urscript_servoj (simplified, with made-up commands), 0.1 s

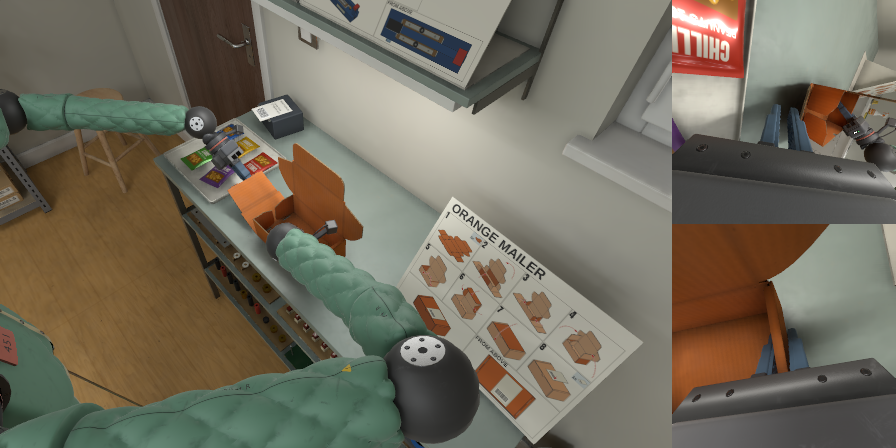R joints 100 36 -122 117 46 -64 98, 759 -106 27, 56 -2 -83, 0 -100 3, 13. L joints 63 62 -76 105 108 -48 32, 769 249 50, 17 -71 -69, 0 -70 72, 12. Torso joints 691. Base. Camera 334 -595 948, 43 47 -77, 74 -68 0
right: servoj([1.7366, 0.6250, -2.1340, 2.0439, 0.8030, -1.1145, 1.7103])
right: rq_move(225)
left: servoj([1.1059, 1.0752, -1.3206, 1.8283, 1.8935, -0.8309, 0.5521])
left: rq_move(227)
set_torso([0.691])
set_base([0.000, 0.000, 0.0000])

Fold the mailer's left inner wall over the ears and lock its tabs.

right: servoj([1.7267, 0.6209, -2.1376, 2.0443, 0.7704, -1.1231, 1.7315])
left: servoj([1.0976, 1.0720, -1.3019, 1.8585, 1.9126, -0.7684, 0.5781])
left: rq_move(162)
